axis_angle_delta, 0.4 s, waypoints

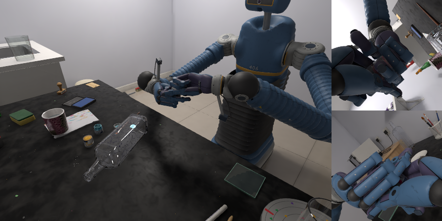R 896 86 185, -41 91 -4, 91 41 2, 14, tips 16 20 145, 15 63 142, 6 35 79, -9 31 70. L 975 55 215, 88 -47 -8, 47 88 2, 0, tips 16 -37 146, 16 -48 138, 6 -40 70, -9 -36 57. Camera 1340 444 459, -59 -63 -50, -72 69 -1

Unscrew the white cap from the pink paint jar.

right position: 0.0 0.0 0.0; rotation: -0.31 -0.15 -0.94 0.4; gripper: 0.6; thumb: -0.1 0.6 -0.1; index: 0.0 -0.2 0.0; middle: 0.0 0.0 0.2; ring: 0.0 0.0 0.0
left position: -0.1 0.0 -0.1; rotation: -0.22 -0.74 0.64 0.2; thumb: 0.2 -4.0 -1.2; index: 0.5 3.2 -1.9; middle: 0.0 0.2 -0.1; ring: 0.0 0.0 0.0
